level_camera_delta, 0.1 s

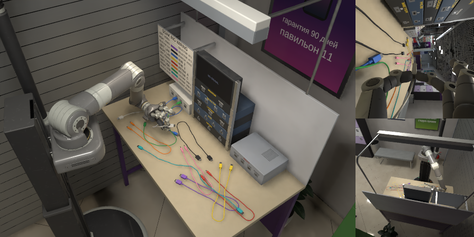R -52 1239 1254, 70 10 -71, -3 -98 -18, 5, tips 0 -17 158, 30 94 176, 0 11 160, -30 108 170. Camera 1338, 0 69 73, 100 0 0

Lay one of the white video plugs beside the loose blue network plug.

R494500512488488500495t500507496i500501500m500487493r500501500
